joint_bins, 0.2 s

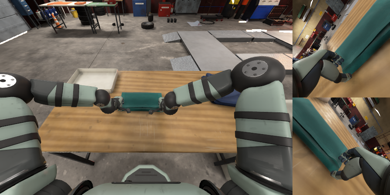R joints 123 14 44 119 49 29 8, 501 -93 836, 9 1 -100, 100 0 9, 40, tips 13 13 105, 18 65 105, 3 65 105, -10 66 102. L joints 119 32 48 121 50 33 -9, 509 159 835, 9 0 -100, -100 -1 -9, 40, tips 12 -13 104, 17 -66 105, 3 -65 106, -10 -66 102. Torso joints 649. Base. Head 0 50. Camera 132 1 1378, 64 0 -77, 0 -100 0

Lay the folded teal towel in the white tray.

131 129 129 133 130 123 132 129 128 128 128 128 128 128 128 128 128 128 128 128 131 129 128 133 132 124 133 127 128 128 128 128 128 128 128 128 128 128 128 128 128 128 128 128 128 128
